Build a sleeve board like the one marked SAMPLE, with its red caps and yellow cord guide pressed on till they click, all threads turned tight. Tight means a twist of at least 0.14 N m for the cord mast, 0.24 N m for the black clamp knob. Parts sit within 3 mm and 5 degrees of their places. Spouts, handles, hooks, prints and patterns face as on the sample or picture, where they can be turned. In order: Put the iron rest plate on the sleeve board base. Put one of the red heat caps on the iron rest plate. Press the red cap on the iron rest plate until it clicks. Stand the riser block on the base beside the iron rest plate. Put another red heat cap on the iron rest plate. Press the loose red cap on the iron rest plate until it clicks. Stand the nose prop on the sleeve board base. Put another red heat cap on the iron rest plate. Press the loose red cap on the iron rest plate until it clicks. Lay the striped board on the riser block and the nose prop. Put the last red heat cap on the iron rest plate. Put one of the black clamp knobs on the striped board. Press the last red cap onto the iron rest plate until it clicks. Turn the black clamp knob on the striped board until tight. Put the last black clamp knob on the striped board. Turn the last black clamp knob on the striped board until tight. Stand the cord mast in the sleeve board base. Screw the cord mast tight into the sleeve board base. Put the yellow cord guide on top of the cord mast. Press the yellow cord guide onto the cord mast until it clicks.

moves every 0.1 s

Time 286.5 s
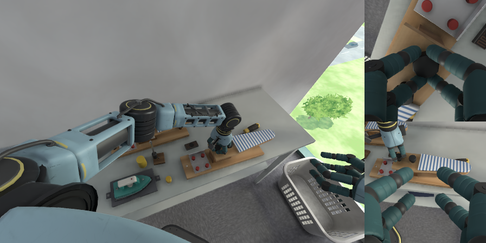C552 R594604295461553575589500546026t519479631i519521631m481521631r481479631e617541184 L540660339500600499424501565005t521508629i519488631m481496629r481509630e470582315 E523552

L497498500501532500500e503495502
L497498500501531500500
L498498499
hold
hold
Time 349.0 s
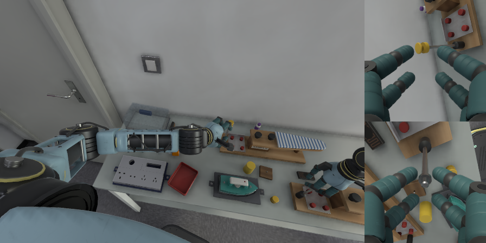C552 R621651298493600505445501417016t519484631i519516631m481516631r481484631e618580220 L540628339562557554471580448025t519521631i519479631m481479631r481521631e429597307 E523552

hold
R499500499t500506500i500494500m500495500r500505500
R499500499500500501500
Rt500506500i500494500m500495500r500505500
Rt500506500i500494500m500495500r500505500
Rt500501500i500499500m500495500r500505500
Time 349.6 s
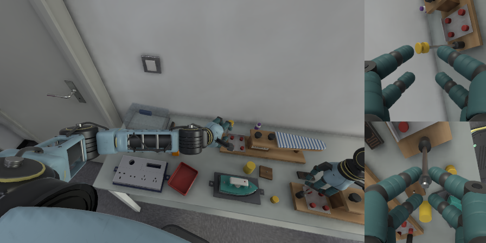C552 R621651298492600505445500417005t519490632i519511632m481511631r481490631e618580220 L540628339562557554471580448025t519521631i519479631m481479631r481521631e429597307 E523552

R500499500500503500500m500495500r500505500
R501499501499518499500m500495500r500505500
R503500503499536499500t500506498i500492497m500496498r500504498
R505500504500553499500t500510497i500487495m500492496r500508496
R507499504500563499500t500512495i500484493m500489493r500511493e499501501
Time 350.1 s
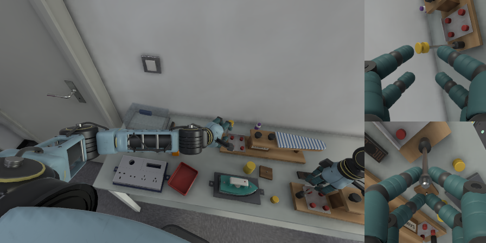C552 R622651299494600506425500434004t519490632i519510632m481507631r481493631e618581221 L540628339562557554471580448025t519521631i519479631m481479631r481521631e429597307 E523552

R509499502500568499500m500489494
R509499500500570500500
R509499498500571499500r500510495
R508499496500571499500
R507499494500571499500
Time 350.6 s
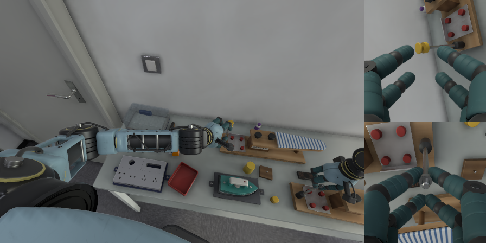C552 R627652300503600508405500530002t519492631i519510632m481506630r481494630e617582220 L540629339562557554471580448025t519521631i519479631m481479631r481521631e429597307 E523552

R506499493500570499500
R505499491500570499500
R503499490500570499500
R501499489500571499500
R498499489500571499500
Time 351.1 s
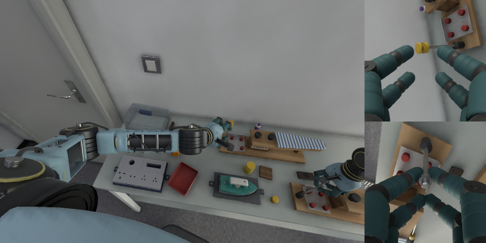C552 R630652296509600501479500598002t519492631i519510632m481506630r481494630e615585220 L540629339562557554471580448025t519521631i519479631m481479631r481521631e429597307 E523552

R496499489500571499500
R494500490500570500500e495508503
R492500491500570500500e495507503
R491499493499570500500
R490499494499571499500
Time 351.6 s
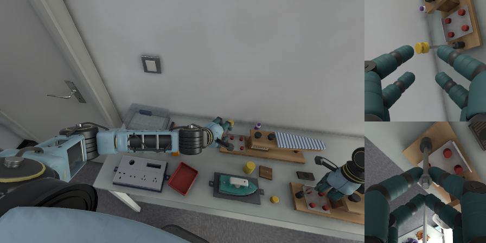C552 R628652292505600493576500566002t519492631i519510632m481506630r481494630e613589220 L540629339562557554471580448025t519521631i519479631m481479631r481521631e429597307 E523552

R488499497499571499500
R488499499499571499500
R488500501500570499500
R489500503500570499500
R490500505500569499500
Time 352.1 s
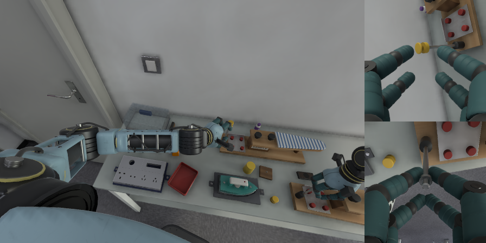C552 R623652292496600492590500456002t518492631i519510632m481506630r481494630e609595221 L540629339562557554471580448025t519521631i519479631m481479631r481521631e429597307 E523552

R492500506499564499500e490512504
R494500506499556499500e492509504
R496499504499537500500
R497500501500519500500
hold
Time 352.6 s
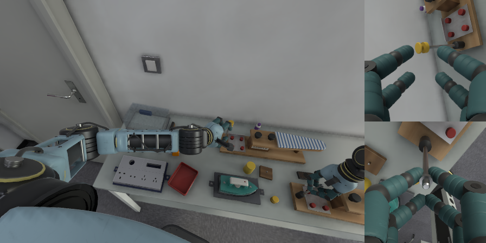C552 R621652294492600496539500408002t518492631i519510632m481506630r481494630e606598222 L540629339562557554471580448025t519521631i519479631m481479631r481521631e429597307 E523552

hold
R499499499
Rt500507497i499488495m500493496r500508496
Rt500502499i500496499m500497499r500503499
R499499499500497500500t500499500i500501500m500501500r500499500
R500498497500482500500t500497500i500503500m500503500r500497500
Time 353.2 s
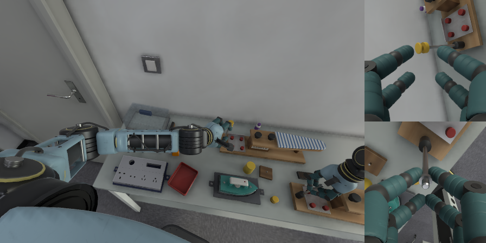C552 R621652294492600496539500408005t518490632i519511632m481507630r481493630e606598221 L540629339562557554471580448025t519521631i519479631m481479631r481521631e429597307 E523552

R502498494500464500500t500495500i500505500m500505500r500495500
R504499493500447500500t500493499i500507499m500507500r500493500
R506499493500437501500t500495500i500504500m500507501r500493501
R508499494501432501500i500502500
R509499495501430501500
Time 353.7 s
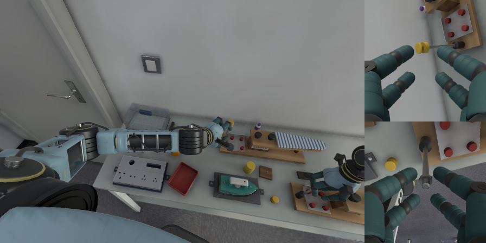C552 R624652291497600491595500467017t518483631i519517632m481515631r481485631e609594221 L540629339562557554471580448025t519521631i519479631m481479631r481521631e429597307 E523552

R510499497501429501500i500499499
R510499500500429501500m500501500r500499500
R509499502500429501500
R508499505500430501500
R507499506501430501500
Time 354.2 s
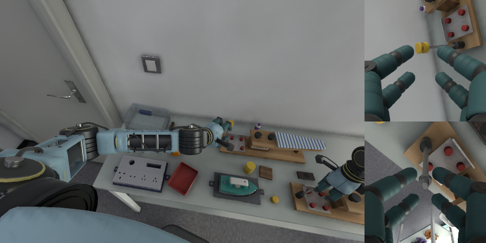C552 R629652292505600493574501567016t518483631i519516631m481516631r481484631e613589221 L540629339562557554471580448025t519521631i519479631m481479631r481521631e429597307 E523552

R505499507501430501500e507489501
R503499509501429500500e507488501
R501499509501429500500
R499499510501429500500
R497499509500430501500
